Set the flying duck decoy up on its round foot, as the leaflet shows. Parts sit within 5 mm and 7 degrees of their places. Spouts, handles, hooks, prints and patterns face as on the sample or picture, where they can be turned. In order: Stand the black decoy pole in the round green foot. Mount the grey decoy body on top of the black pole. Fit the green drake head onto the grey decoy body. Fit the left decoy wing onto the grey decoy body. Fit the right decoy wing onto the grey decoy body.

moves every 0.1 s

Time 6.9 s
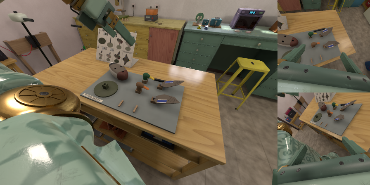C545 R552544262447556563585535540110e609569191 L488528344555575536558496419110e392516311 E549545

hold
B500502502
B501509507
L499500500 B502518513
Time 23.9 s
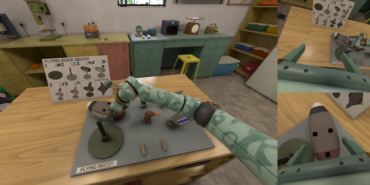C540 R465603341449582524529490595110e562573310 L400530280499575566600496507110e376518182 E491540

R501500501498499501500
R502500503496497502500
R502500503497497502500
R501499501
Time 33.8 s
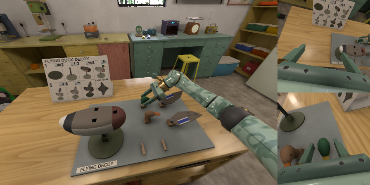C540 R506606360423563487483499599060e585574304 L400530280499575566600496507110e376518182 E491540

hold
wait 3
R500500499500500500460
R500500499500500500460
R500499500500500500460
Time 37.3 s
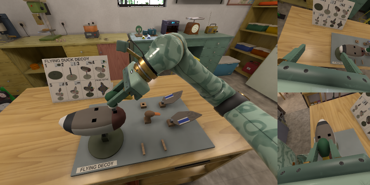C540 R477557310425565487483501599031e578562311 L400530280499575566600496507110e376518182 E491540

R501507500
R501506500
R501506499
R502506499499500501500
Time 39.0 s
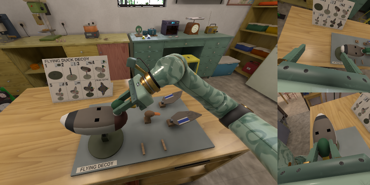C540 R480566311421560485483502599031e583572306 L400530280499575566600496507110e376518182 E491540

hold
R498508500
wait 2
R498504500500500499500
R499501500500500500528
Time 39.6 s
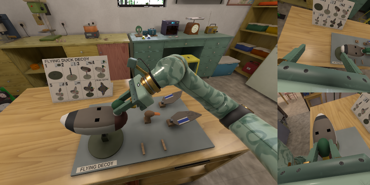C540 R480566311421559485483501599031e584572306 L400530280499575566600496507110e376518182 E491540

R499500500
hold
hold
R501499499
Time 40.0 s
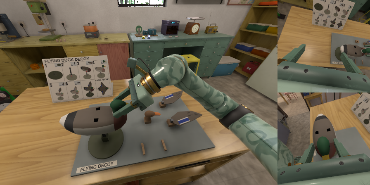C540 R480566311421559485483501599059e584572306 L400530280499575566600496507110e376518182 E491540

R505496500
R511491502
R520485503
R527483506500500499500
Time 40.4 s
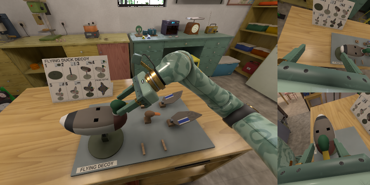C540 R484563311421559486483501599059e587570306 L400530280499575566600496507110e376518182 E491540

R534491516501500495500
R540502526502500490468
R540512531502500487500
R538518534502500485500
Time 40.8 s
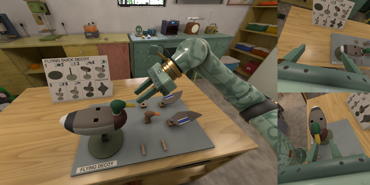C540 R500563321428569487483501599027e597562304 L400530280499575566600496506110e376518182 E491540

R536522535502500485500
R534524535502500485500
R534527535502500485500
R533528535502501485500
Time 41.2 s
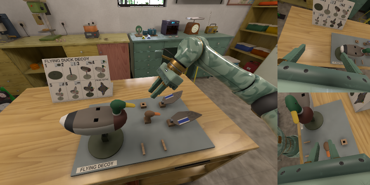C540 R515573336445583489483503599027e601555304 L400530280499575566600496507110e376518182 E491540

R532529535503501485500
R531530535503500485500
R529532534503500485500
R526534533502500486500
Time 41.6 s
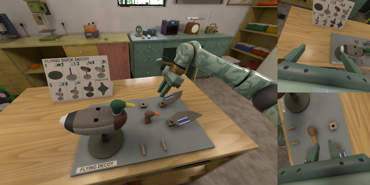C540 R529586351463593491484503599027e599550305 L400530280499575566600496507110e376518182 E491540

R522538529502500487500
R518540525502500489500
R508534514502500494500e490514503
R499525504
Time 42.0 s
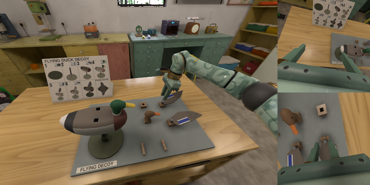C540 R536601361477597493485504599027e593552308 L400530280499575566600496507110e376517182 E491540

R496516500
R497509500
R498504499
hold
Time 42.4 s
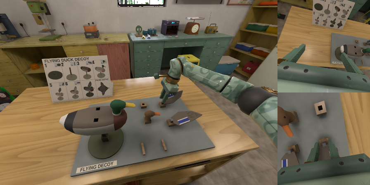C540 R535606361477597493485503599027e592555308 L400530280499575566600496507110e376517182 E491540

hold
hold
hold
R499507499
R499514499
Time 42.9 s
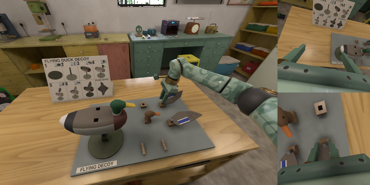C540 R535608361477597494485503599027e592556308 L400530280499575566600496507110e376517182 E491540

R500514499
R501508499501500500472
hold
hold
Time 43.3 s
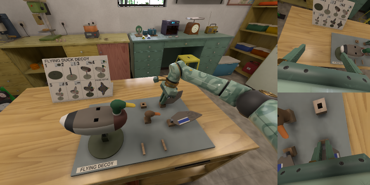C540 R535611361477597495485502599012e593558307 L400530280499575566600496507110e376517182 E491540

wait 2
R501496500
R501491500
R501482499
R499474498
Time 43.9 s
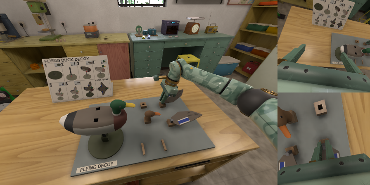C540 R535607361477597494485502599012e593556307 L400530280499575566600496507110e376517182 E491540

R492463494500499500500
R484455489500497500500
R475455483500490500500
R468460478500484500500
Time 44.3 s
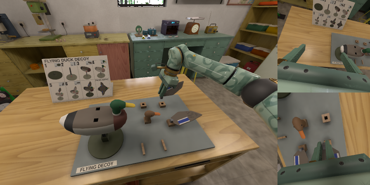C540 R529590357477597493478502598012e592547309 L400530280499575566600496507110e376517182 E491540

R463465475500480501500
R463469474501477501500
R462472473501476501500
R460474472501475501500e470485508
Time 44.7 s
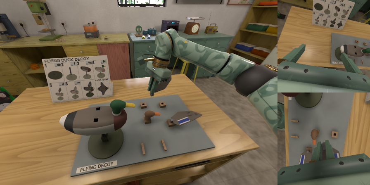C540 R513577346480597488448500585012e582539313 L400530280499575566600496507110e376517182 E491540

R459476471501474501500
R459477471501473501500
R459479471501473501500
R458481471501472501500
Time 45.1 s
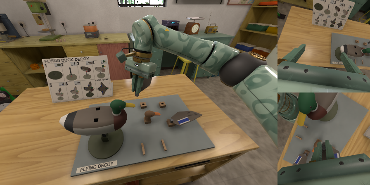C540 R495567334485597482419498558012e568531315 L400530280499575566600496507110e376517182 E491540

R458483471501471501500
R458484470501471501500
R458485470501470501500
R458488470501470502500
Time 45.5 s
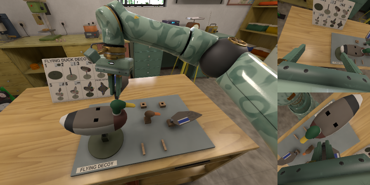C540 R477560321493597478402497518012e549523313 L400530280499575566600496507110e376517182 E491540

R462495473501471502500e457493488
R468502478502475501500
R481506487501485501500
R494507495
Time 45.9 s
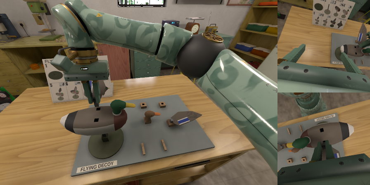C540 R464560312499598478401496485012e533521309 L400530281499575566600496507110e376518182 E491540

R501505500
hold
hold
hold
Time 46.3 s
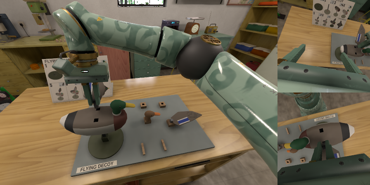C540 R463562312499598478402495483012e534522309 L400530281499575566600496507110e376518182 E491540

hold
hold
R501499500
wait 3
R501502500
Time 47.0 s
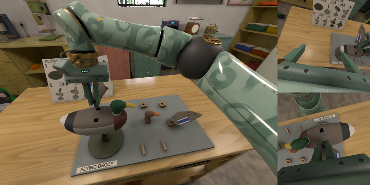C540 R464562312499598478402495483012e534522309 L400530281499575566600496507110e376518182 E491540

R502505500501500500500
R501506500
R500506499
R499506499
